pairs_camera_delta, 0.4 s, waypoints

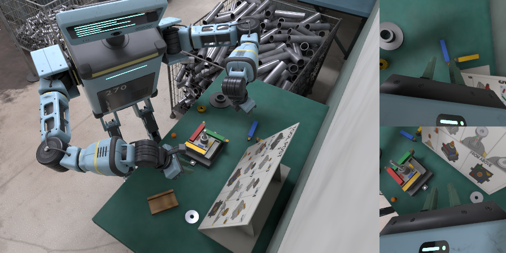R -6 147 992, 61 31 73, 36 71 -61, 25. L 238 -68 1156, 39 36 85, 59 61 -53, 32. Base. Camera 1003, -1 -64 -76

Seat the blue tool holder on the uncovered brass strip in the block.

R: position x=+0 y=+0 z=+0 | L: position x=+41 y=+3 z=+27 rotation rx=-2.2 ry=-15.4 rz=-15.9 | base forward=+0 left=+0 turn_left=+0.0
